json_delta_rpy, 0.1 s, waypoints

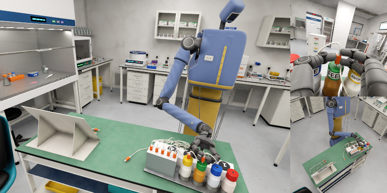R 911 16 174, 100 0 2, -1 -99 14, 7, tips 0 -17 158, 15 12 159, -15 13 160. Base. Camera 1560 -61 718, -86 -32 -38, -37 92 6

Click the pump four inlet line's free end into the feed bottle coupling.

{"arm": {"position": {"x": -0.4, "y": -0.1, "z": -5.0}, "rotation": {"roll": -0.5, "pitch": 0.3, "yaw": 0.5}, "grip": 0.00, "thumb": {"thumb_x": 0.0, "thumb_y": 13.5, "thumb_z": -7.8}, "index": {"index_x": 0.0, "index_y": -11.6, "index_z": -6.2}, "middle": {"middle_x": 0.0, "middle_y": -12.1, "middle_z": -5.8}}, "base": {"forward": 0.0, "left": -0.1, "turn_left": 0.0}}
